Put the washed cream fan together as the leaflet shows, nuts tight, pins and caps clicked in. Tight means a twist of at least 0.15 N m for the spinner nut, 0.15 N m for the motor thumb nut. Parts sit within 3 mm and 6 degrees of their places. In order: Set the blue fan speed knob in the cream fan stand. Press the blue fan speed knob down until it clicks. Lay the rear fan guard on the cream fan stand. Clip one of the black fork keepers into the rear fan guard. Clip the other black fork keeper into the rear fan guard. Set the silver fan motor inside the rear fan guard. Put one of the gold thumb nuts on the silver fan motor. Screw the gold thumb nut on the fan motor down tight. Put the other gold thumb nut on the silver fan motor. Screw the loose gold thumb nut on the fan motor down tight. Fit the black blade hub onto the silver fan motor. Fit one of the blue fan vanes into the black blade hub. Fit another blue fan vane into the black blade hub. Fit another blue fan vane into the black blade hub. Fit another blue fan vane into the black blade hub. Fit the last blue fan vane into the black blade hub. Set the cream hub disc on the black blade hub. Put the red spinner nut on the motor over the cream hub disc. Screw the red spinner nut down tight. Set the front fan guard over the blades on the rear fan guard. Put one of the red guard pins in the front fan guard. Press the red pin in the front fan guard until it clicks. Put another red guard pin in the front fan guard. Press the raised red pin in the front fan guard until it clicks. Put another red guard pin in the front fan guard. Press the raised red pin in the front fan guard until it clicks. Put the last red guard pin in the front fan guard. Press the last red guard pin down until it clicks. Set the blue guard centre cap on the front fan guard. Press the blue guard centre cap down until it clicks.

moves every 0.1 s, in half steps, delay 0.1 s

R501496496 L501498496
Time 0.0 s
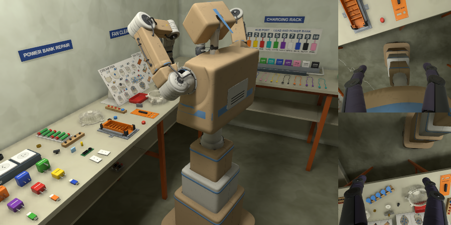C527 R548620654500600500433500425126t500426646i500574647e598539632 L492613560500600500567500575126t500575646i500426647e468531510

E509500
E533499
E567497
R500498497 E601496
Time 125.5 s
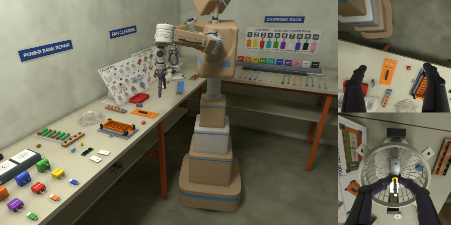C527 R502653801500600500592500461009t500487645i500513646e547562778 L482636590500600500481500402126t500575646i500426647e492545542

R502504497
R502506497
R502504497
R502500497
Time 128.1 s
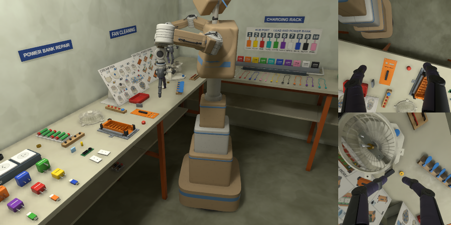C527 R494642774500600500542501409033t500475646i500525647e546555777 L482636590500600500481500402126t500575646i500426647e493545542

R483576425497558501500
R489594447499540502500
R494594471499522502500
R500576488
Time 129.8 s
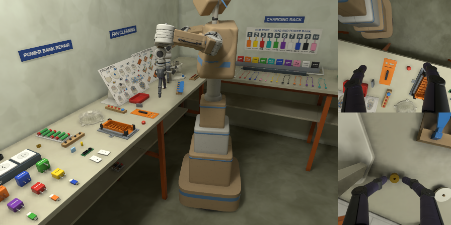C527 R488681762500600500506500400033t500475646i500525647e532578766 L482636590500600500481500402126t500575646i500426647e493545541

R503500499
Rt500505500i500494500
Ri500490500
Ri500495500
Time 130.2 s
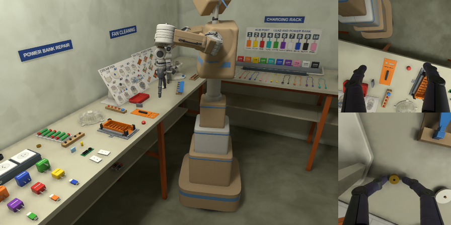C527 R488682762500600500506500400031t500476646i500523647e532578766 L482636590500600500481500402126t500575646i500426647e493545541

Rt500505500i500495500
Rt500505500i500496500
Rt500505500
Rt500504499i500495499
Rt500508497i500488496
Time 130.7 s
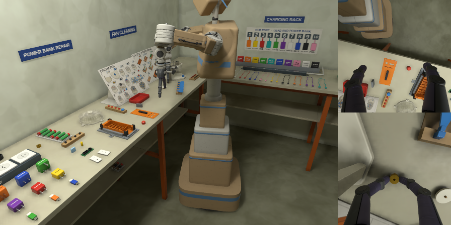C527 R488681762500600500506500400020t500481647i500517647e532578766 L482636590500600500481500402126t500575646i500426647e493545541

Rt500513494i500482492
Rt500513495i500481492
Rt500513495i500481492
hold
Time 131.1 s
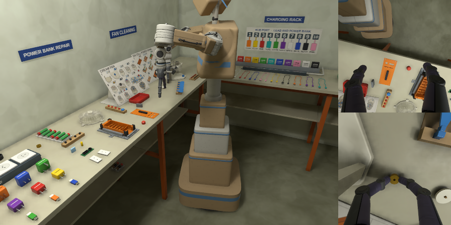C527 R488682762500600500506500400017t500483645i500516646e532578766 L482636590500600500481500402126t500575646i500426647e493545541

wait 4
R503496499
R503484499
R503470499
R501460498
R504462498
R504474498
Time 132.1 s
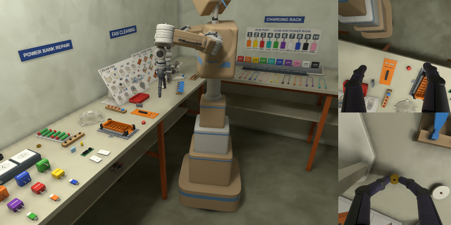C527 R488678762500600500506500400017t500483645i500516646e533575768 L482636590500600500481500402126t500575646i500426647e493545541

hold
hold
hold
R503468499
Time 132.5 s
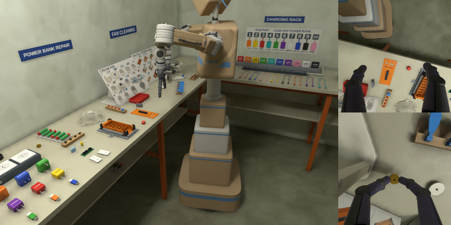C527 R488675762500600500506500400017t500483645i500516646e533574768 L482636590500600500481500402126t500575646i500426647e493545541

R502438501
R500408507500492500500
R499394518500482500500
R496396542501462498500
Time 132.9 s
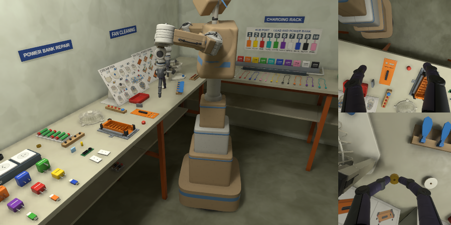C527 R488664763499600500508500400017t500483645i500516646e535568771 L482636590500600500481500402126t500575646i500426647e493545541

R492406562501444498500
R491420576499434497500
R494430578500430500500
R504442576500428500500
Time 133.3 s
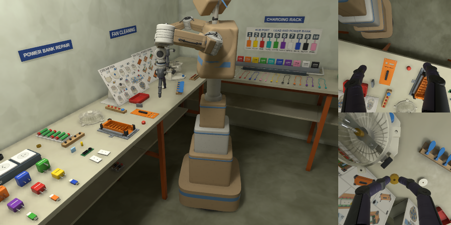C527 R486647772500600500536500407017t500483645i500516646e537557771 L482636590500600500481500402126t500575646i500426647e493545541

R520454574503428499500
R536470570503428499500e511474502
R553482568502428501500
R564492565502428501500
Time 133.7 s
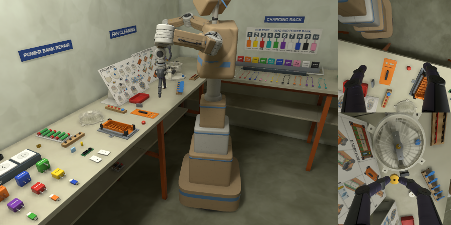C527 R489636790500600499581499441017t500483645i500516646e538551771 L482636590500600500481500402126t500575646i500426647e493545541

R568504563502430501500e538510527
R560532551501440498500e528532523
R550560541501452498500e517550519
R526566522502472501500e504550509
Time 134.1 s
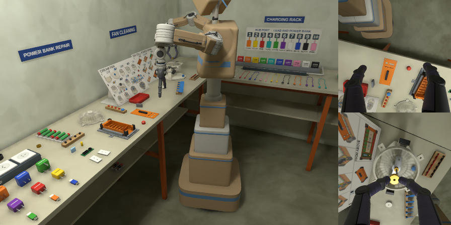C527 R502638803500600499599500486017t500483645i500516646e547552777 L482636590500600500481500402126t500575646i500426647e493545541

R510556506e498544503
R504532498
hold
R503496495500500500500
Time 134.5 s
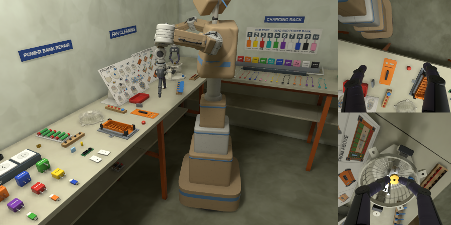C527 R505650807500600500600500498017t500483645i500516646e548560779 L482636590500600500481500402126t500575646i500426647e493545541

hold
R502496497
hold
R503496499
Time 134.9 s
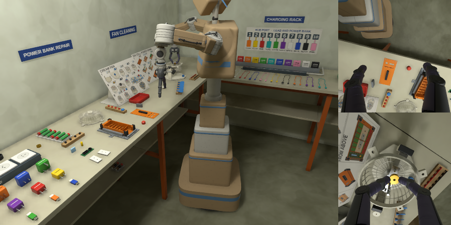C527 R505650806500600500600500498017t500483645i500516646e548560778 L482636590500600500481500402126t500575646i500426647e493545541

R504502509
R503506518502502501500
R504506514
R502500504
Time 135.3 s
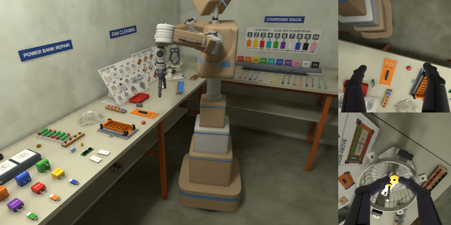C527 R505651809500600500600500498017t500483645i500516646e547562778 L482636590500600500481500402126t500575646i500426647e493545541

hold
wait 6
R503498495
R502500497
R504502498
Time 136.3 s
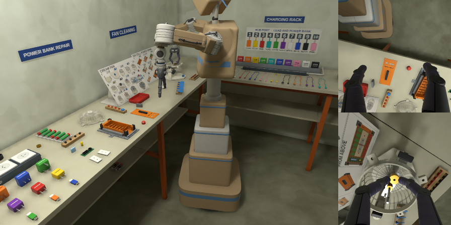C527 R505652810500600500600500498017t500483645i500516646e546562778 L482636590500600500481500402126t500575646i500426647e493545541

R504502498e492512498
R502502497e491514495
R503504495
R503506495
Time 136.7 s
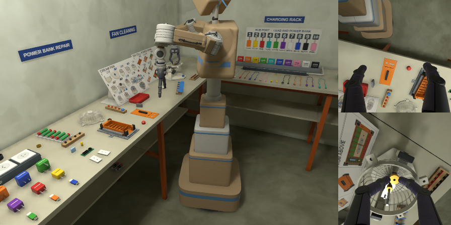C527 R506653810500600500600500498017t500483645i500516646e546564778 L482636590500600500481500402126t500575646i500426647e493545541

R504506498
R502506497
R502504497
hold
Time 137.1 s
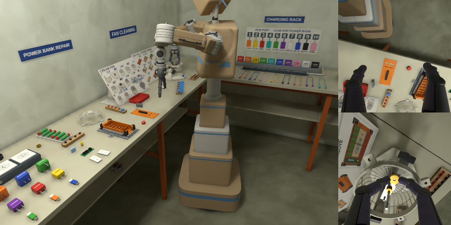C527 R505655810500600500600500498017t500482646i500516646e546565777 L482636590500600500481500402126t500575646i500426647e493545541

R502496497
hold
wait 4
R504498498500540500500
R504498498500580500500
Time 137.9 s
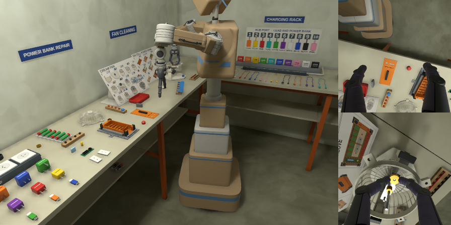C527 R505655810500600500600500498017t500483645i500516646e546565777 L482636590500600500481500402126t500575646i500426647e493545542

R502498497500600500500
R502498497500592500500t500509497i500485494
R503498495500562500500t500503499i500495498
R505496496t500499500i500501500
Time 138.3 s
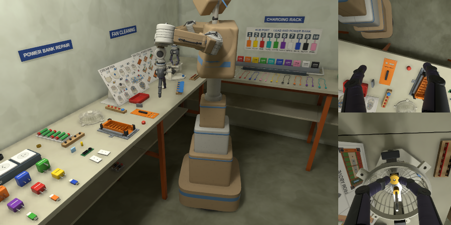C527 R505655809500600500580500440017t500483645i500516646e545567777 L482636590500600500481500402126t500575646i500426647e493545542

R505496496500504500500t500497500i500503500
Rt500496500i500505500
hold
hold
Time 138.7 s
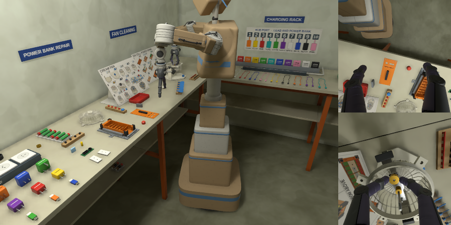C527 R505655809500600500573500432021t500480646i500518646e545568777 L482636590500600500481500402126t500575646i500426647e493545541

R502496497i500502500
Ri500502500
Rt500499500
R503494495
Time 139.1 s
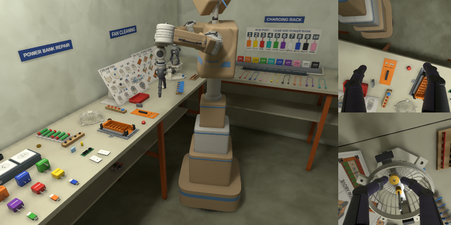C527 R505655810500600500573500432028t500477646i500522646e545568777 L482636590500600500481500402126t500575646i500426647e493545541

R503488495
R502482497
R504480498
R505480496
